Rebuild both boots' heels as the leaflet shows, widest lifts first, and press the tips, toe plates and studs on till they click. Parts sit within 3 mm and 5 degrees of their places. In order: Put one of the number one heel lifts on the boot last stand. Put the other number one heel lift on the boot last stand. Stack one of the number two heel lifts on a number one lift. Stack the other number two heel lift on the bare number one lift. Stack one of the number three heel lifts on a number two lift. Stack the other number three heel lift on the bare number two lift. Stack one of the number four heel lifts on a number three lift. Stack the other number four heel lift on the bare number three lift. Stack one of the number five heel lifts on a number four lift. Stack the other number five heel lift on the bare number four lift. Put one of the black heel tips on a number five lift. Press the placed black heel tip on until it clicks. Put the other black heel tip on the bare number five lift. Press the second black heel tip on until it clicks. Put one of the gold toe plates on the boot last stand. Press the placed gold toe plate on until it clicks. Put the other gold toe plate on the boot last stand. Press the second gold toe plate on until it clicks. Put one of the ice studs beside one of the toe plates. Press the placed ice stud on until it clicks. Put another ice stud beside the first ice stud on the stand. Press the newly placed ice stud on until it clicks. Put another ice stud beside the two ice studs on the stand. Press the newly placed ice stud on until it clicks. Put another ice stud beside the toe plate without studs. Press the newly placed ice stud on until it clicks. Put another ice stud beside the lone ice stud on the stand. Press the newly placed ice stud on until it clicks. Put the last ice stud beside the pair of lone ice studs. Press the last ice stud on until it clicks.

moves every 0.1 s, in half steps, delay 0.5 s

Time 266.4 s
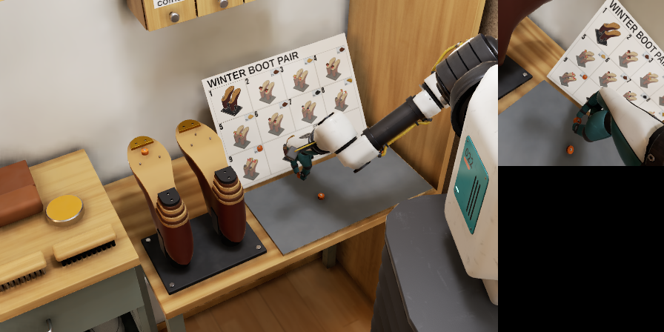C543 R519769534500600500447499585003t515534625i515560626m507544568r490541560l479540554e604682513

R406410461500486500500
R394424472500484500500
R385436480500482500500
R376452485500486500500
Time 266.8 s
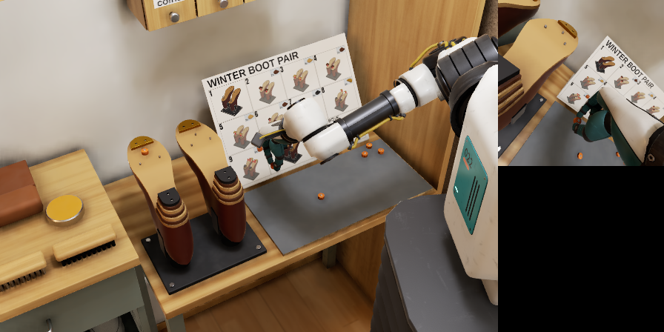C543 R503750523500600500450500587003t515534625i515560626m507544568r490541560l479540554e594685514

R369464490502490501500
R367478494502496501500
R370486496
R394496495502504501500
